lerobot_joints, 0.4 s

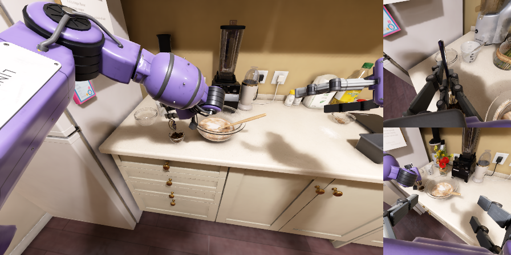R joints 36 82 27 123 -84 68 24, 557 -246 302, 66 53 -54, 46 -85 -27, 128. L joints 133 45 -113 94 -119 103 -47, 701 188 151, 47 76 -45, 85 -53 0, 8. Torso joints 424. Camera 190 12 453, 79 11 -60, 14 -99 0
{"right_j1.pos": 35.9, "right_j2.pos": 81.5, "right_j3.pos": 27.4, "right_j4.pos": 123.2, "right_j5.pos": -84.5, "right_j6.pos": 67.5, "right_j7.pos": 23.9, "right_grip.pos": 100, "left_j1.pos": 132.7, "left_j2.pos": 45.2, "left_j3.pos": -112.8, "left_j4.pos": 94.3, "left_j5.pos": -118.6, "left_j6.pos": 102.7, "left_j7.pos": -47.0, "left_grip.pos": 6, "t1.pos": 423.5}

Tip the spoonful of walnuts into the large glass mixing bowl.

{"right_j1.pos": 35.9, "right_j2.pos": 81.5, "right_j3.pos": 27.5, "right_j4.pos": 123.2, "right_j5.pos": -84.5, "right_j6.pos": 67.6, "right_j7.pos": 23.8, "right_grip.pos": 100, "left_j1.pos": 130.0, "left_j2.pos": 44.0, "left_j3.pos": -113.7, "left_j4.pos": 95.0, "left_j5.pos": -120.9, "left_j6.pos": 101.7, "left_j7.pos": -43.9, "left_grip.pos": 0, "t1.pos": 423.4}
